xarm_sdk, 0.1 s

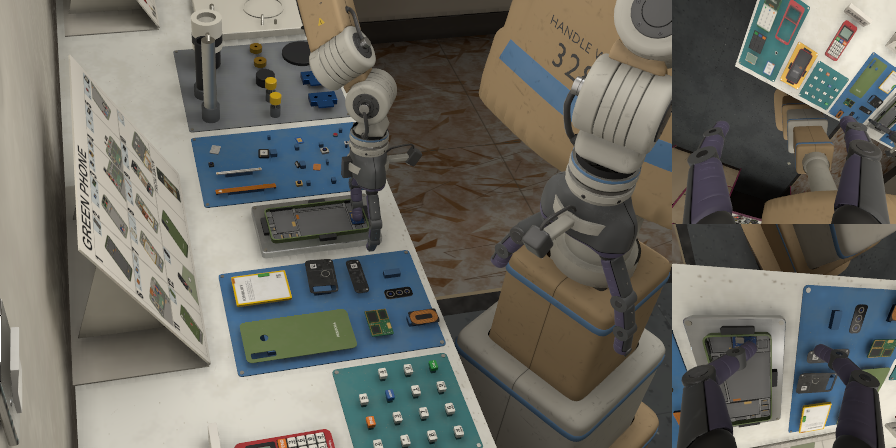R 163 -313 36, 10 14 -99, 49 85 17, 67, tips 0 -40 144, 0 43 146. L 386 138 416, 0 0 -100, 0 -100 0, 126, tips 0 75 146, 0 -74 147. Base. Camera 1002 404 1096, -53 -49 -69, -72 69 6
right.set_servo_cartesian([163.4, -313.2, 35.6, 170.2, 0.7, 149.7])
right.set_gripper_position(450)
right.move_thumb(0.0, -40.0, 144.0)
right.move_index(0.0, 43.4, 145.5)
left.set_servo_cartesian([385.6, 138.4, 415.8, 180.0, 0.1, 0.0])
left.set_gripper_position(850)
left.move_thumb(0.0, 74.6, 146.0)
left.move_index(0.0, -74.0, 146.6)
base.move(0.0, 0.0, 0.0)

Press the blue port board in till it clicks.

right.set_servo_cartesian([164.8, -310.9, 36.7, 167.9, 0.0, 149.7])
right.set_gripper_position(524)
right.move_thumb(0.0, -51.6, 147.1)
right.move_index(0.0, 43.3, 145.6)
left.set_servo_cartesian([386.3, 137.2, 416.1, 180.1, 0.1, 0.0])
base.move(0.1, 0.1, 0.0)
